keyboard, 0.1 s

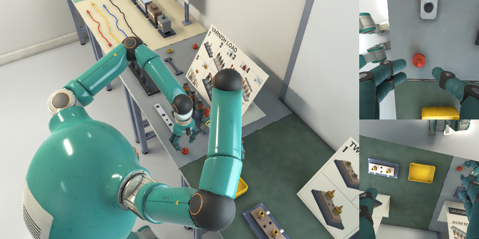R 96 782 576, 0 100 0, -68 0 73, 126, tips 0 -75 146, 12 74 147, -12 74 147. L -20 1078 785, 1 100 1, 88 -1 47, 39, tips 0 29 145, 12 -28 147, -12 -27 147. Base. Camera 1144, -3 76 65, 100 4 0

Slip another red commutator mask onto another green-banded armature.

L> f4 x1
